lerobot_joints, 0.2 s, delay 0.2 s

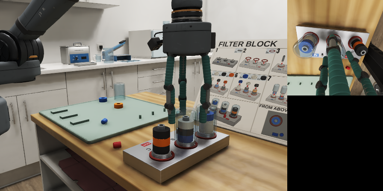R joints -11 69 42 67 -24 84 -42, 452 -356 103, 0 -1 -100, -65 -76 0, 62. Torso joints 721. Base. Camera 40 -687 267, 64 74 -22, 75 -66 -2
{"j1.pos": -10.7, "j2.pos": 69.1, "j3.pos": 41.8, "j4.pos": 66.6, "j5.pos": -24.4, "j6.pos": 84.4, "j7.pos": -42.2, "grip.pos": 49, "t1.pos": 720.8, "forward.pos": 0.0, "left.pos": 0.0, "turn_left.pos": 0.0}

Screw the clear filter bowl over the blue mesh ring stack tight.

{"j1.pos": -7.2, "j2.pos": 65.1, "j3.pos": 39.4, "j4.pos": 71.3, "j5.pos": -23.2, "j6.pos": 81.2, "j7.pos": -89.3, "grip.pos": 49, "t1.pos": 721.1, "forward.pos": 0.0, "left.pos": 0.0, "turn_left.pos": 0.0}
